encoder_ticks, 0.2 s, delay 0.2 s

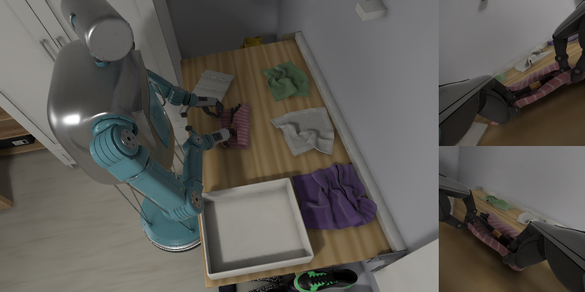R joints 29 21 -87 100 -23 -55 100, 344 47 807, 12 40 -91, 97 13 19, 0, tips 14 38 125, 21 48 125, 5 50 124. L joints -15 36 -37 113 -40 -38 85, 344 183 805, 34 -19 -92, -94 -7 -33, 0, tips 17 -42 122, 21 -56 125, 4 -55 124. Torso joints 391. Base. Camera 305 -713 1915, 1 55 -84, 98 -18 -11
2380,2291,1061,3182,1786,1425,3190,0,14,38,125,21,48,125,5,50,124,1878,2457,1632,3330,1588,1618,3010,0,17,-42,122,21,-56,125,4,-55,124,391,0,0,2048

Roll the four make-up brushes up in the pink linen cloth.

2380,2292,1061,3183,1786,1426,3190,0,17,62,116,19,35,119,5,44,121,1879,2460,1628,3336,1598,1608,3001,0,15,-40,123,20,-55,125,4,-58,125,391,0,0,2048
